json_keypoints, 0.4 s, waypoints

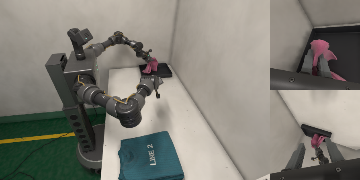R 555 -181 269, 38 70 -61, -86 2 -52, 49. L 717 418 176, 75 38 -55, 3 -85 -53, 11. Base. Camera 249 -970 875, 14 78 -61, 98 -20 -3
{"right": {"points": [509.4, -264.1, 341.6, 585.0, -181.3, 286.6, 525.5, -179.9, 250.8]}, "left": {"points": [627.2, 372.8, 241.4, 717.4, 404.7, 167.3, 716.3, 431.2, 184.0]}, "base": [0.0, 0.0, 0.000]}

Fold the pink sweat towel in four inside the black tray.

{"right": {"points": [509.2, -264.1, 341.8, 584.8, -181.3, 286.7, 525.4, -179.9, 250.9]}, "left": {"points": [642.7, 386.0, 243.8, 727.9, 425.4, 168.0, 726.4, 446.9, 181.8]}}
